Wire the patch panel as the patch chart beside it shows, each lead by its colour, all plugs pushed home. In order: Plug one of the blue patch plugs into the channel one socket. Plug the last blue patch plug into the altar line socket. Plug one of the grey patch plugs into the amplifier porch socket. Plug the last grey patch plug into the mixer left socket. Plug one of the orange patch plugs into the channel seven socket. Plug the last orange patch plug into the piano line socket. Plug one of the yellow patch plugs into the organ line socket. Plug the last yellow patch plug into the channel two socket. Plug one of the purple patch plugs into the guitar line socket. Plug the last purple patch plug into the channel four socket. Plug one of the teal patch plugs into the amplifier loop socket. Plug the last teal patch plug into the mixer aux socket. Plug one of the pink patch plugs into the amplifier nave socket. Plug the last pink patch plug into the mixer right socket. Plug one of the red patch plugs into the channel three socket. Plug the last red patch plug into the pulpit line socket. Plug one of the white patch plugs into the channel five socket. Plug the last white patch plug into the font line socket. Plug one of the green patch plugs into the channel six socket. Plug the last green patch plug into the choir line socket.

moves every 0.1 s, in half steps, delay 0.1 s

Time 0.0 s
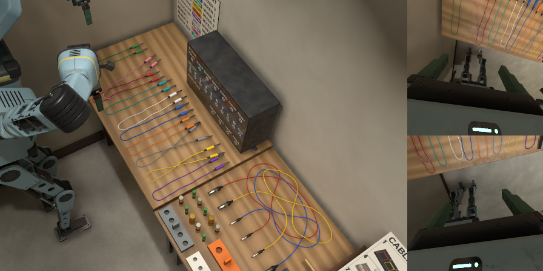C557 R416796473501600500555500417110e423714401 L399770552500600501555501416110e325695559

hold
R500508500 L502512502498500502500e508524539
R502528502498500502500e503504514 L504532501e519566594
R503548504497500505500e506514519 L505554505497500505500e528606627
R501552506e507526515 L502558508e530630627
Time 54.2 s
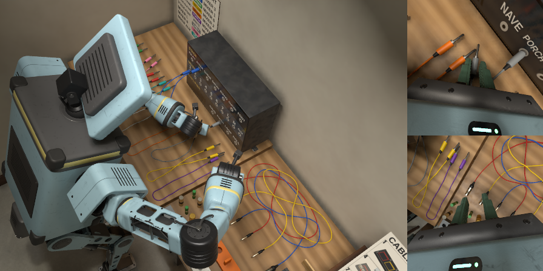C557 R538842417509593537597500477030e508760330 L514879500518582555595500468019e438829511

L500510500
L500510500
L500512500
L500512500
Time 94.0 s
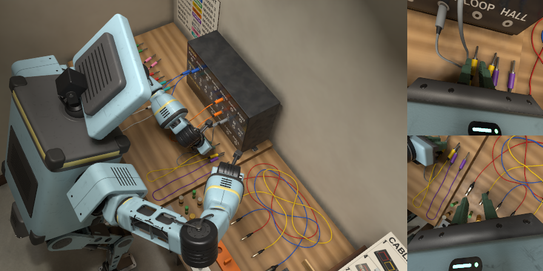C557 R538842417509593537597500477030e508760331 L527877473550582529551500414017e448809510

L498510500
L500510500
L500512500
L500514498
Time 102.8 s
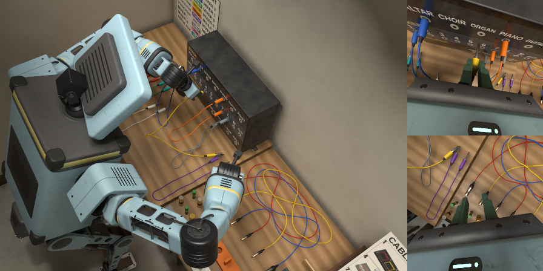C557 R538842417509593537597500477030e508760331 L515828507549582531553501415013e430785541

L509510502500500498500
L500500500
hold
hold
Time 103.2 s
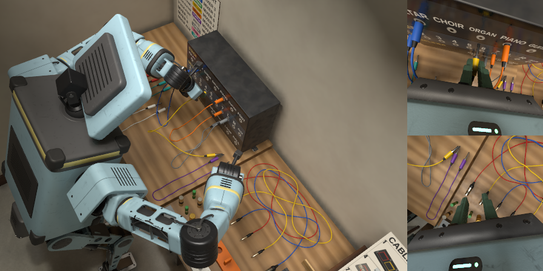C557 R538842417509593537597500477030e508760331 L516830508549581531553500415013e430786541

L504500501
L507500503
L511500506
L516500509
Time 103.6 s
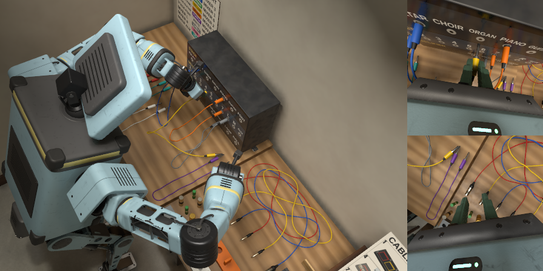C557 R538842417509593537597500477030e508760331 L517830508549581531553500415013e430786541

L521500512
L523500514
L524498516
L524498516e507494493
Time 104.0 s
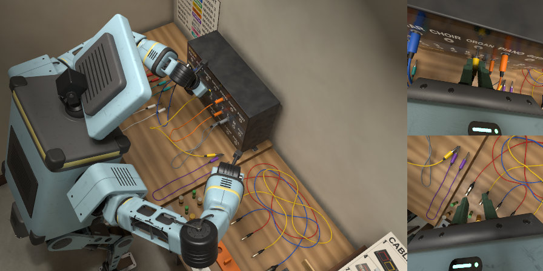C557 R538842417509593537597500477030e508760331 L521830510549582531552500415013e431786540

L526500519e509494492
L526500519
L529500521
L522500516
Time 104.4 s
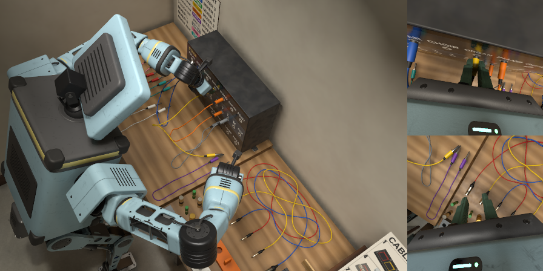C557 R538842417509593537597500477030e508760331 L525830513549582530552500415013e433786538

L517500513
L515500513
L510500508
L503500505
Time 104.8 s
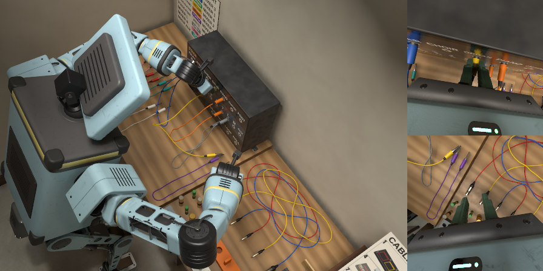C557 R538842417509593537597500477030e508760331 L525830513548582530552501415013e433786538

L503500504
hold
hold
L500500500500500500500
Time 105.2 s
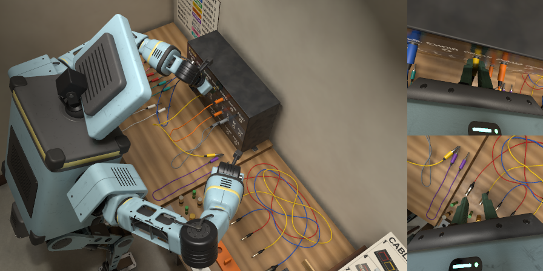C557 R538842417509593537597500477030e508760331 L525830513549582530552500415013e433786538

hold
hold
hold
L500500500500500500517
hold
